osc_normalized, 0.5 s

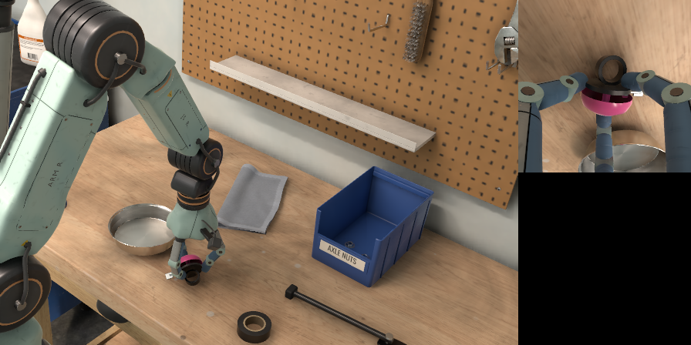R 265 240 913, -1 -1 -100, -99 11 1, 39, tips 0 -28 146, 24 14 147, -24 13 146. Camera 199 -786 1786, 15 83 -53, 99 -13 8

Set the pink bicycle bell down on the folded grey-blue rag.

[0.128, 0.210, 0.490, 0.005, -0.016, -0.002, 0.65, 0.000, 0.000, 0.000, 0.005, -0.007, -0.005, 0.000, 0.000, 0.000]
